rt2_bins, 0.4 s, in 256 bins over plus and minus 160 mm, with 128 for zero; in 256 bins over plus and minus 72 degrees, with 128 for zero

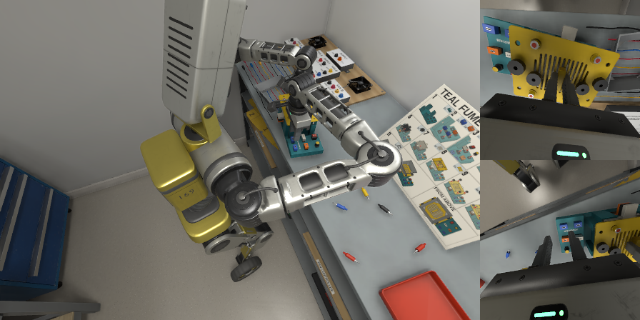R 356 -22 997, 0 0 -100, 33 94 0, 32. L 477 107 971, 0 0 -100, 40 92 0, 11. Base. Camera -21 -414 1640, 20 52 -83, 86 -49 -10

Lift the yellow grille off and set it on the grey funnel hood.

0 128 128 128 128 128 128 180 131 143 128 128 128 131 254 128 128 128
